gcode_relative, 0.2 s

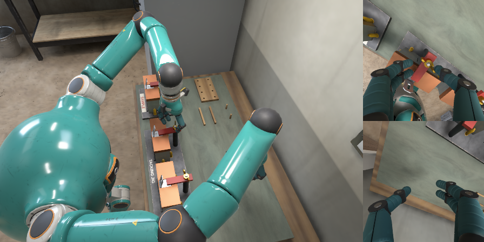R 582 -90 194, 0 1 -100, -57 82 1, 51, tips 0 -35 146, 12 33 147, -12 33 147. L 379 127 162, 0 0 -100, 62 -78 0, 43, tips 0 31 146, 12 -29 147, -12 -29 147. Base. Camera 350 -397 854, 8 61 -79, 99 -11 1

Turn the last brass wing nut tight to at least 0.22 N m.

T1 G91 G1 X0.0 Y0.0 Z0.0 A0.0 B0.0 C0.0 S50.5
T2 G91 G1 X-14.3 Y4.2 Z-0.1 A0.0 B0.0 C0.0 S44.6
